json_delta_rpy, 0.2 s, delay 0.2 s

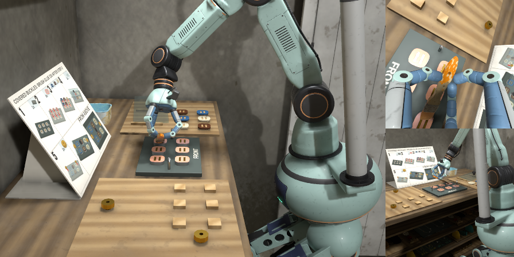R 434 70 86, 8 56 -82, 100 -6 6, 17, tips 0 -23 132, 14 8 130, -6 8 129. Base. Camera 361 1170 539, -3 -93 -36, -100 2 3

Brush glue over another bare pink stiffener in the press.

{"arm": {"position": {"x": -27.1, "y": 2.1, "z": 0.6}, "grip": 0.01}, "base": {"forward": 0.4, "left": 0.0, "turn_left": 0.0}}
